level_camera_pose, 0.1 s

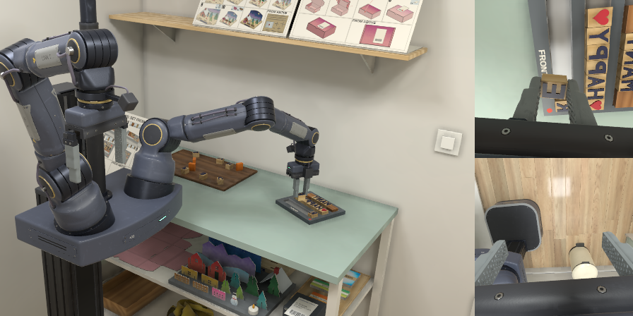R -248 392 942, 0 100 0, -51 0 -86, 110. L 270 809 1768, -1 100 0, 92 1 40, 29. Base. Camera 892, 2 36 93, 100 -5 0
R438598486500600500449500414110 L567702692499600500592501540029 B500500500

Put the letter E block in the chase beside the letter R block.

L574705687500600500585500553021
